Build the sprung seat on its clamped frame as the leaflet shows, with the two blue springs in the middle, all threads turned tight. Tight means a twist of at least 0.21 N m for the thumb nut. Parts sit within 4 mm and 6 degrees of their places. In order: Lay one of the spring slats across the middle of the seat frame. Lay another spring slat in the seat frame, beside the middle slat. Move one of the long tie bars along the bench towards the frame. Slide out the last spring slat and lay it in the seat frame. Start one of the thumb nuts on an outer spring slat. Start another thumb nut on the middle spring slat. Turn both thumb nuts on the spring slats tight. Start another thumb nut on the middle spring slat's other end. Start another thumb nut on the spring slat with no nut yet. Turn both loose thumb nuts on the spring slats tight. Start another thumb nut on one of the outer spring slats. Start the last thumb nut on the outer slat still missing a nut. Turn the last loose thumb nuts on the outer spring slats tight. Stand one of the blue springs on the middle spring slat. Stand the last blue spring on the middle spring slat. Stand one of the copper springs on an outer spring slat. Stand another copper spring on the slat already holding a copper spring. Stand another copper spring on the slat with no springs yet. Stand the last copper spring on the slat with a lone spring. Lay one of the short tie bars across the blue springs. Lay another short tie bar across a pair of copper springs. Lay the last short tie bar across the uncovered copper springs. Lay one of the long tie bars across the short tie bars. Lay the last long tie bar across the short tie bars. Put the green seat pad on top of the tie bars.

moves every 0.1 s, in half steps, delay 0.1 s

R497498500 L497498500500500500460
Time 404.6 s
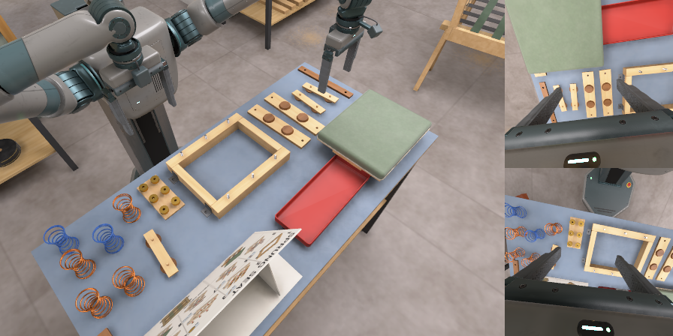C555 R427648395500600500568500573128e355595353 L558662448500600500432500427128e524608525

L494504505500500500460
L485512514500500500460
L471532531500502500484
L456554552
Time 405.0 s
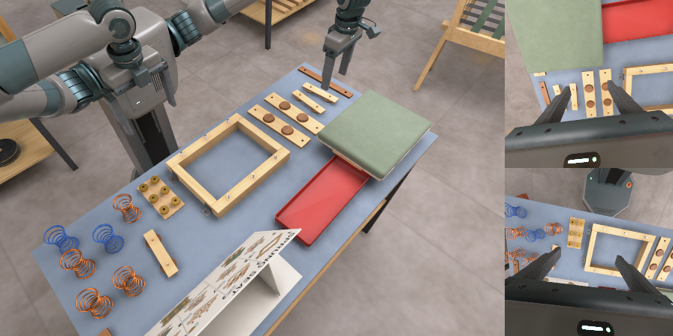C555 R427647395500600500568500573128e355595353 L557664450500600500432500427076e524609528

L440580571500504500500
L430598583500506500500e510544605
L422614587e507552605
L422622587499506502500e505558601
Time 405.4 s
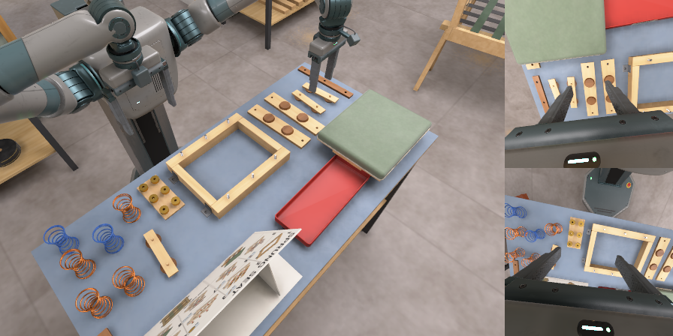C555 R427647395500600500568500573128e355595353 L547679462501600500430501428076e526615544

R497500500 L426632580e505566589
L433640570499504502500e510582576
L445642557e515592555
L457638543500504500500e515586538
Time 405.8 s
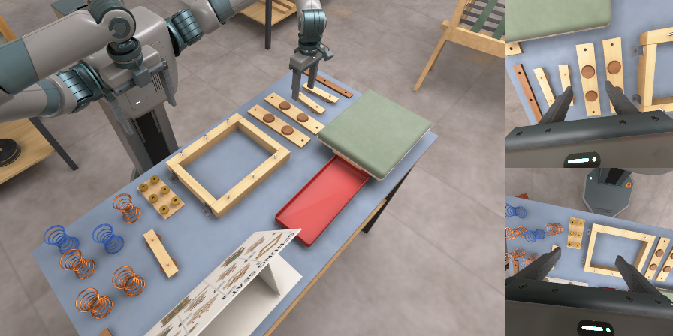C555 R427647395500600500568500573128e355595353 L536701473501600500429500430076e527627558

L472616529e512564521
L483588517
L490552508
L493526503
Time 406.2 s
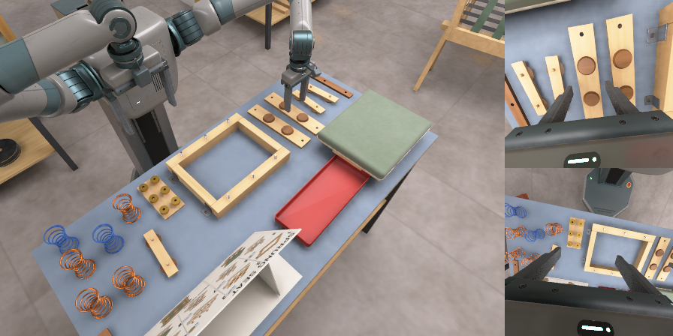C555 R427647395500600500568500573128e355595353 L533717477501600500428500431076e528636561

hold
hold
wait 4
L497494500
hold
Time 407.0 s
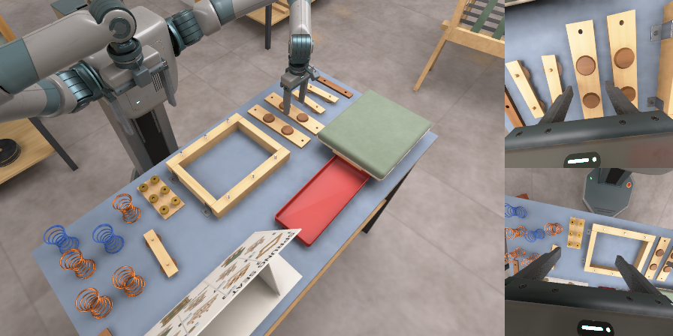C555 R427648395500600500568500573128e355595353 L533719477501600500428500431076e528637561

hold
hold
L497500500
L497508500
L497518500
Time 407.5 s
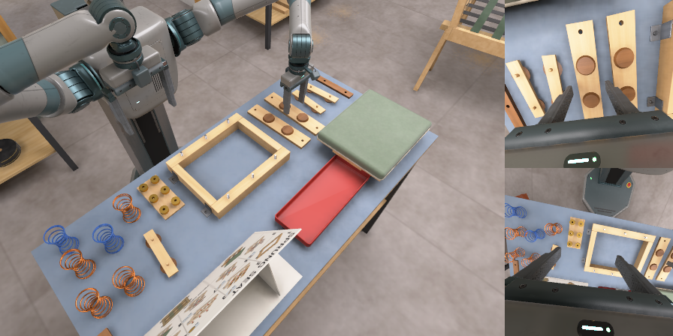C555 R427648395500600500568500573128e355595353 L533718477501600500428500431076e528637561

L498532499
L498542499
L498540499e509528491
L497532500e507528497
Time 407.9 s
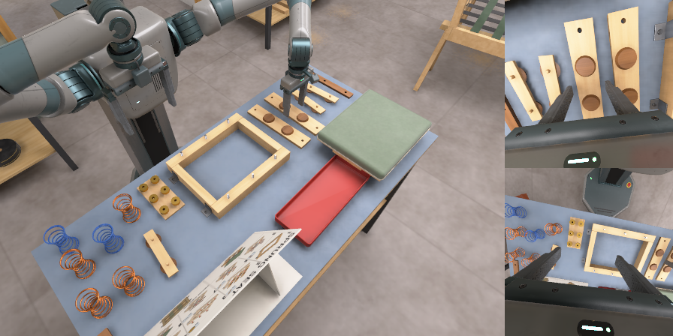C555 R427648395500600500568500573128e355595353 L533724477500600500428500431076e529639560

L497518500500500500500e506526495
L497508500500500500469e504514498
Le502504497
hold
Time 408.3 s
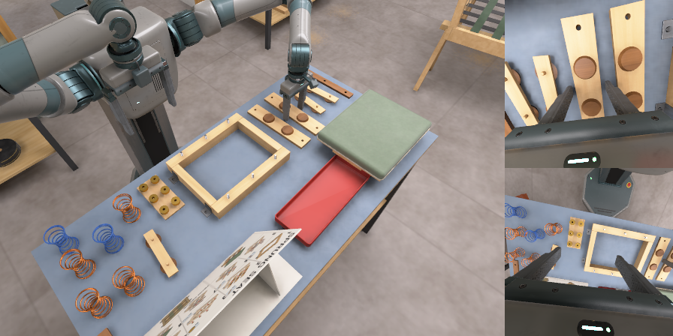C555 R427647395500600500568500573128e355595353 L533727477500600500428500431059e530642560

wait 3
L497496500
L497486500
L494468498
L486438488
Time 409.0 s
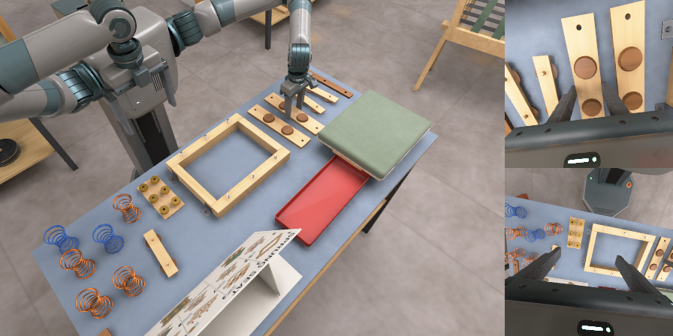C555 R427648395500600500568500573128e355595353 L533726477500600500428500431057e530642560

L471412475
L448394449500500500500
L423390426e504426422
L400398403e504416390
